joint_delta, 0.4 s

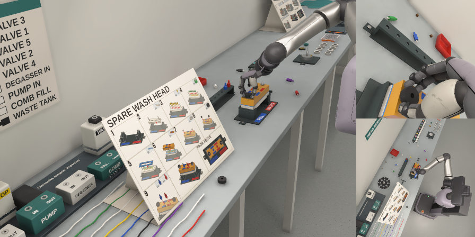R joints 133 56 37 127 59 61 -86, 474 -189 98, 0 1 -100, 95 -30 0, 19, tips 10 24 104, 21 54 105, 5 57 105, -9 36 47. Torso joints 770. Base. Camera -52 1092 711, 49 -75 -45, -85 -53 -5

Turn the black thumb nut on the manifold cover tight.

R503503498500502499493513t501492500i499509500m500506500r500499504
